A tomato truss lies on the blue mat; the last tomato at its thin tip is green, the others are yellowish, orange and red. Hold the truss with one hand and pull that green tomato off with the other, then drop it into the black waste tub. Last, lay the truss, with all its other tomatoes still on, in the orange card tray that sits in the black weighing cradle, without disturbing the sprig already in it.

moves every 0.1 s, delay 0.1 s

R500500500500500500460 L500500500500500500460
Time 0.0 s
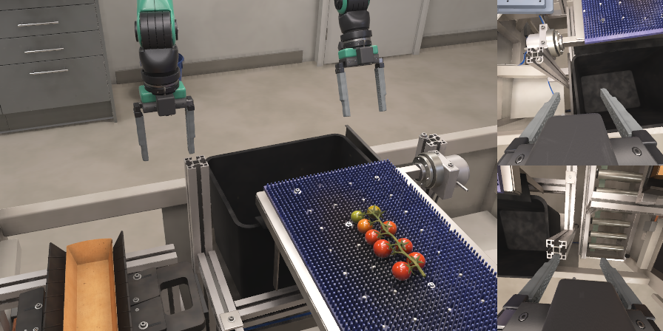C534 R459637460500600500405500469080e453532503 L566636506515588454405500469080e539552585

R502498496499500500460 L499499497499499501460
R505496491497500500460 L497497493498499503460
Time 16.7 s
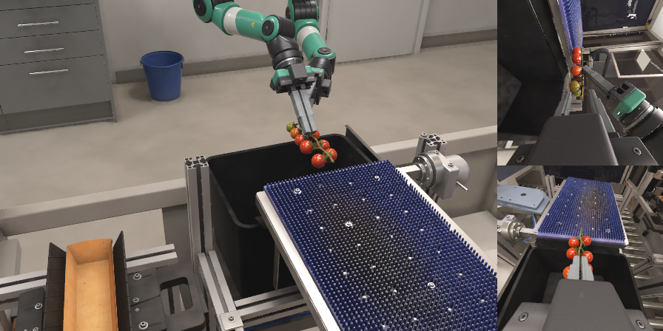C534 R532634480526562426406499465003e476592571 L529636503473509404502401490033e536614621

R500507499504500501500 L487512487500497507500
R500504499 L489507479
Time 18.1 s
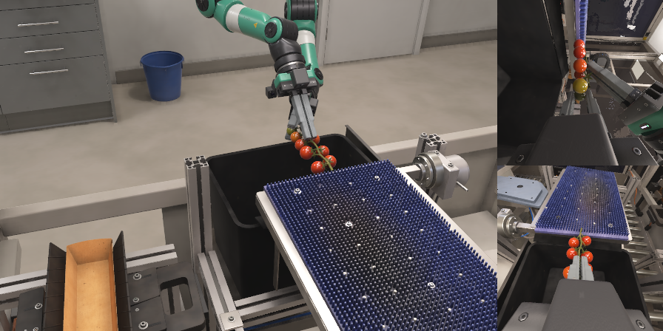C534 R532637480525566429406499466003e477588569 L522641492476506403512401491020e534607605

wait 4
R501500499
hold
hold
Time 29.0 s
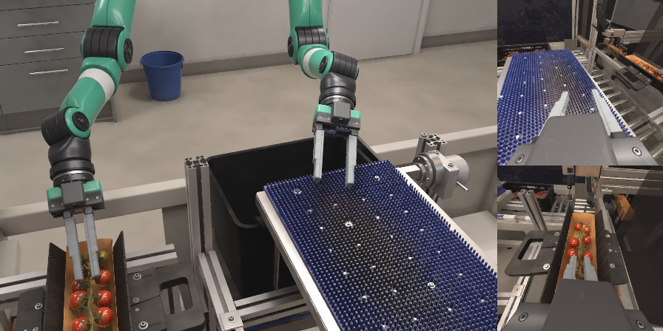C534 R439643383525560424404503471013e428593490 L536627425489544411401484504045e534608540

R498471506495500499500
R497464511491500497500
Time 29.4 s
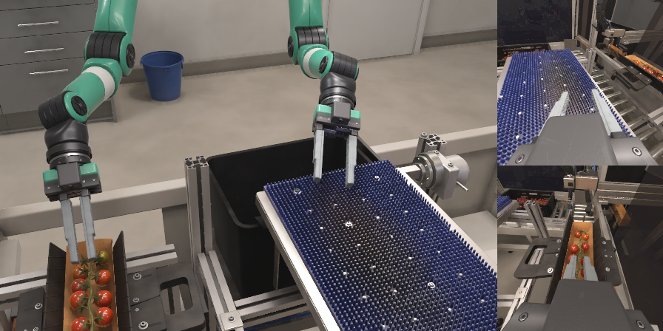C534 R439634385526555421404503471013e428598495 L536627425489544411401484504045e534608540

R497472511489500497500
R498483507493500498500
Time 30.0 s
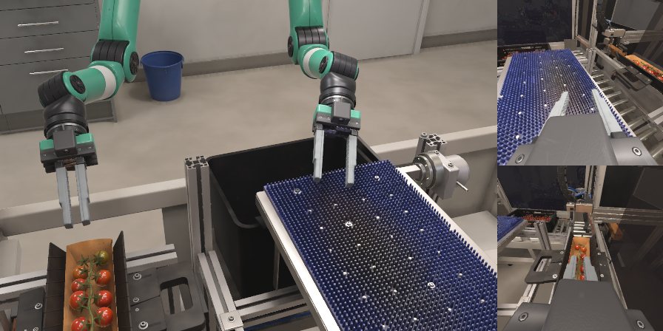C534 R437623390528543414405503470013e427605503 L536627425489544411401484504045e534608540

hold
hold
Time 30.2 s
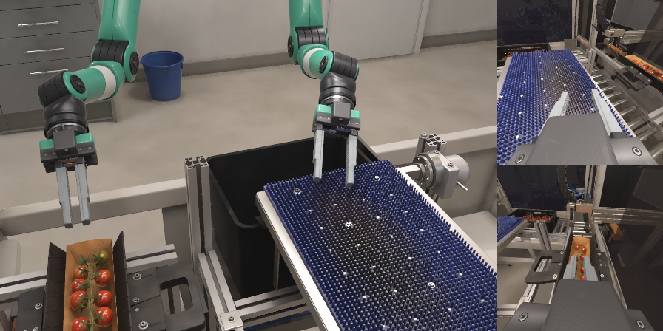C534 R437622390528542414405503470013e427605503 L536627425489544411401484504045e534608540

hold
hold
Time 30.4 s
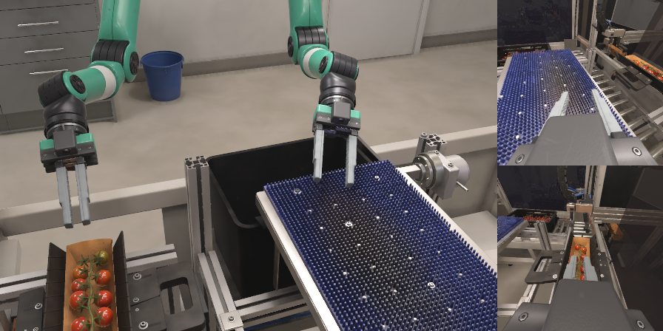C534 R437622390528542414405503470013e427605503 L536627425489544411401484504045e534608540

hold
hold
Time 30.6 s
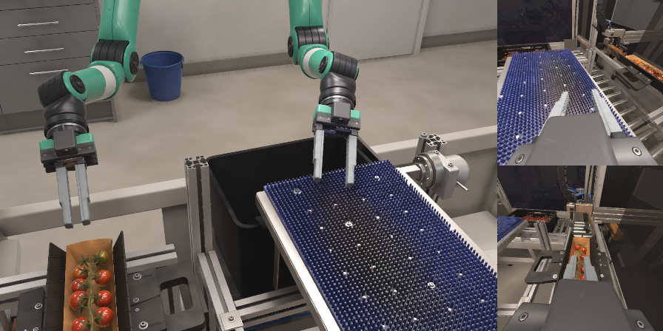C534 R437622390528542414405503470013e427605503 L536627425489544411401484504045e534608540

done
